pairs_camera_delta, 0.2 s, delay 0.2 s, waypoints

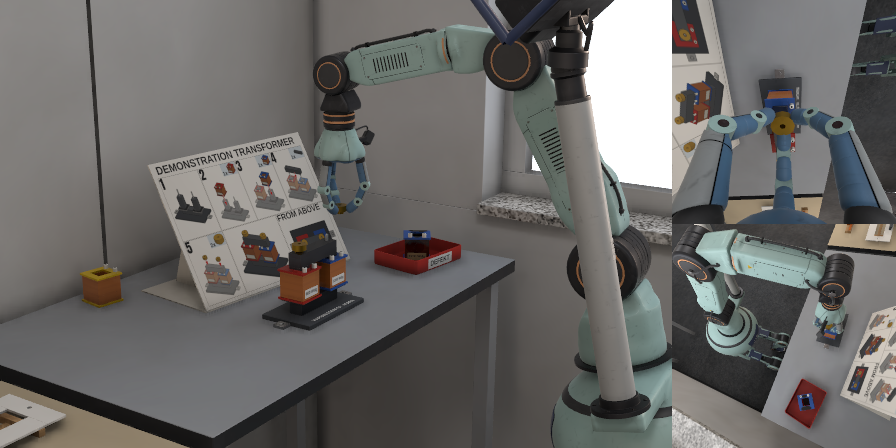R 8 -36 2032, 2 96 28, 38 26 -89, 22, tips 0 -20 146, 15 9 146, -17 9 146. Base. Camera 717, -1 -96 -28

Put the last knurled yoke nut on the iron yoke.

position x=-26 y=+0 z=-22 rotation rx=-0.5 ry=-26.4 rz=-7.7 grip=-14 thumb thumb_x=+0 thumb_y=+8 thumb_z=-3 index index_x=-10 index_y=-5 index_z=-5 middle middle_x=+10 middle_y=-6 middle_z=-5 | base forward=-1 left=+0 turn_left=+0.0
